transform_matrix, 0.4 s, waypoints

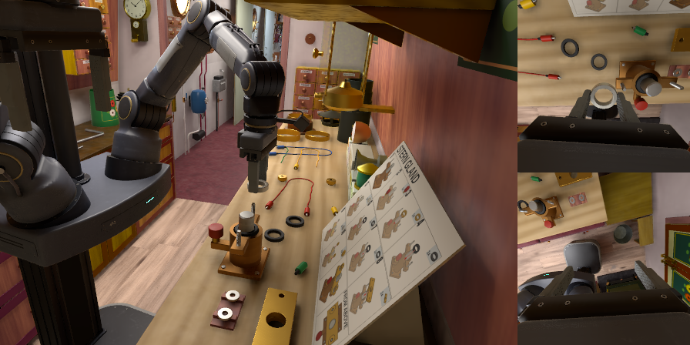R 371 -314 350, 0 0 -100, 0 -100 0, 110. L 507 24 143, 0 0 -100, 4 -100 0, 46. Base. Camera 750 -629 453, -32 87 -38, 93 36 4
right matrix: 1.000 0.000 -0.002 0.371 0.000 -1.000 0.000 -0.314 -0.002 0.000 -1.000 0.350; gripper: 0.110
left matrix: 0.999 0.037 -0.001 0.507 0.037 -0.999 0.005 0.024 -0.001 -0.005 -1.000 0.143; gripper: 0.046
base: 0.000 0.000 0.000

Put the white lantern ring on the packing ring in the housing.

right matrix: 1.000 0.000 -0.002 0.371 0.000 -1.000 0.001 -0.315 -0.002 -0.001 -1.000 0.349
left matrix: 0.999 0.037 0.001 0.523 0.037 -0.999 0.002 -0.066 0.002 -0.002 -1.000 0.158; gripper: 0.041
